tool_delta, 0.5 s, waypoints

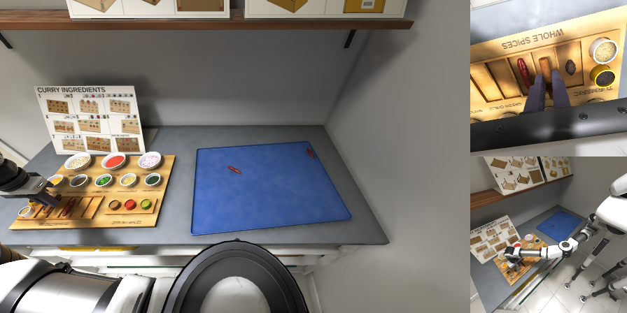R -625 528 266, 0 100 -1, -100 0 -2, 12. Base. Head 0 48. Camera 591, 0 74 67, 100 0 0

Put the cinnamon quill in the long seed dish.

R500499518500500500515 B500500500 E499500
